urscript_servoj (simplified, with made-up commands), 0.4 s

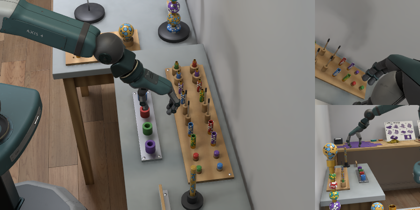R joints -8 2 109 33 0, 558 82 185, 0 0 -100, 99 14 0, 47, tips 15 15 124, 24 76 126, 6 78 125. Torso joints 491. Base. Camera 835 -831 1210, -20 65 -73, 96 27 -2
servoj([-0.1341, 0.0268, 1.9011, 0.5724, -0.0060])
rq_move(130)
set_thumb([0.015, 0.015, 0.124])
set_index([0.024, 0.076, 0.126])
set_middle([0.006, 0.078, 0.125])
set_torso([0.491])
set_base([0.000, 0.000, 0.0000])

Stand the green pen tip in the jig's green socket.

servoj([-0.2748, 0.0579, 1.8947, 0.5419, -0.0003])
rq_move(181)
set_thumb([0.015, 0.023, 0.124])
set_index([0.024, 0.067, 0.126])
set_middle([0.006, 0.067, 0.125])
set_base([0.000, 0.000, -0.0001])
